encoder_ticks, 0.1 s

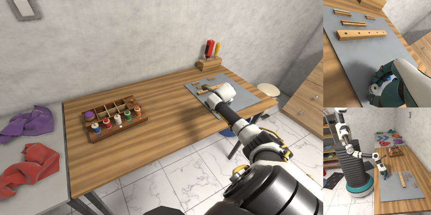R joints 9 53 67 21 -62 61, 385 -713 823, 0 0 -100, 35 -94 0, 22, tips 15 27 125, 24 65 126, 6 64 126, -10 40 66, -22 39 60. Torso joints 348. Base. Head -37 43. Camera 74 -56 1452, 56 -44 -70, -60 -80 2
2148,2655,2807,2288,1348,2747,22,15,27,125,24,65,126,6,64,126,-10,40,66,-22,39,60,348,0,0,2048,1629,2532

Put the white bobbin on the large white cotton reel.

2146,2656,2809,2288,1348,2748,12,15,33,125,24,59,126,6,58,126,-10,40,66,-22,39,60,348,0,0,2048,1630,2533
